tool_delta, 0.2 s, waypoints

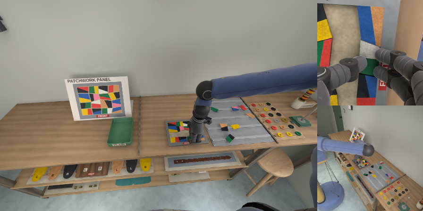R 209 707 423, 0 100 0, 8 0 -100, 10, tips 0 -16 176, 15 16 178, -15 16 178. Base. Head -5 45. Camera 732, 0 71 71, 100 0 0

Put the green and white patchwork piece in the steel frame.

R500502500500500500490t500510496i500492497m500492497 B500500500
